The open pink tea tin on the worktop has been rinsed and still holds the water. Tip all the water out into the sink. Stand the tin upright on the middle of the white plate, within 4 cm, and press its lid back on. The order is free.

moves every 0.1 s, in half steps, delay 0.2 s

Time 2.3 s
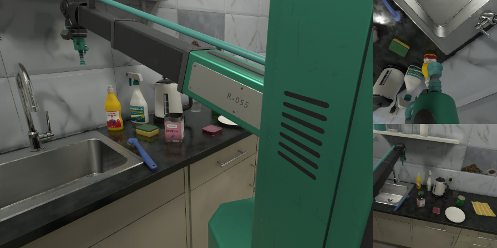C519 R400516480500600500403500476040e417475464

hold
R508502500
R520508500
R542516503496506504500
R564526503490512510500
R576530503484520516500
R572528503480524520500
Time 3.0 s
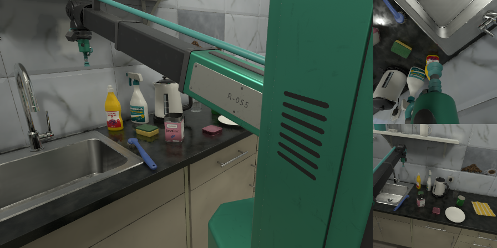C519 R408519481497600497402496480040e426479465

R566526503478526522500
R564526503478526522500
R562526503478526522500
R562526503478526522500
R562524503478526522500
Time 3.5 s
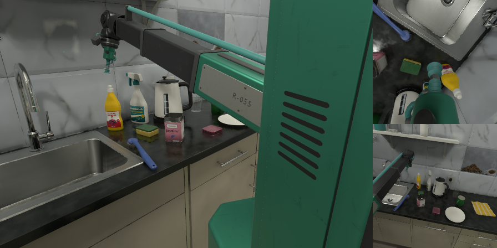C519 R425526481476595481403477505040e451487471

R562524501478528522500
R562524501478528522500
R562526503478528524500
R562526503478526522500
R562526503478526522500
